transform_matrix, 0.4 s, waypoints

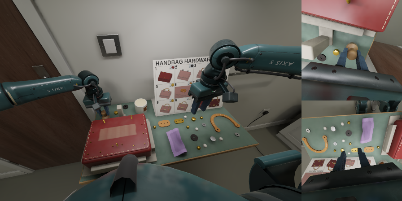R 353 -249 173, -1 0 -100, -18 98 0, 35. L 514 166 46, 0 0 -100, -1 100 0, 26. Base. Head -10 43. Camera 111 -15 481, 72 -13 -68, -18 -98 0
right matrix: -0.983 -0.185 -0.007 0.353 -0.185 0.983 -0.002 -0.249 0.007 -0.001 -1.000 0.173; gripper: 0.035
left matrix: -1.000 -0.009 0.003 0.514 -0.009 1.000 -0.003 0.166 -0.003 -0.003 -1.000 0.046; gripper: 0.026
base: 0.000 0.000 0.000
head: -0.176 0.751

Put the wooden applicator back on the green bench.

right matrix: -0.983 -0.182 -0.006 0.353 -0.182 0.983 -0.005 -0.249 0.007 -0.004 -1.000 0.173
left matrix: -1.000 -0.009 0.011 0.536 -0.009 1.000 0.001 0.171 -0.011 0.001 -1.000 0.043; gripper: 0.000
